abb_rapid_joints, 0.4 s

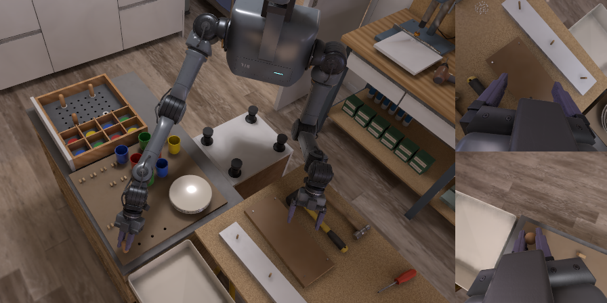R joints 46 11 -9 33 -11 -42 20, 763 -341 81, 57 -7 -82, -12 -99 0, 21. L joints 10 -3 8 110 -2 -90 -6, 558 280 215, 50 0 -87, 0 -100 1, 94. Torso joints 489. Camera 1307 22 1443, -63 -5 -78, -22 97 11
T_ROB_R: MoveAbsJ [45.7,10.8,-8.7,32.7,-10.9,-42.1,19.6], vmax, fine, tool0;
T_ROB_R: g_MoveTo 21.0;
T_ROB_L: MoveAbsJ [10.0,-3.1,7.7,110.3,-1.9,-90.2,-6.2], vmax, fine, tool0;
T_ROB_L: g_MoveTo 94.0;
Set_torso [488.7];

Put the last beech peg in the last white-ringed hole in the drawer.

T_ROB_R: MoveAbsJ [39.7,12.8,-4.7,53.9,-15.8,-57.2,23.6], vmax, fine, tool0;
T_ROB_R: g_MoveTo 1.3;
T_ROB_L: MoveAbsJ [10.0,-3.1,7.7,110.4,-1.9,-90.2,-6.2], vmax, fine, tool0;
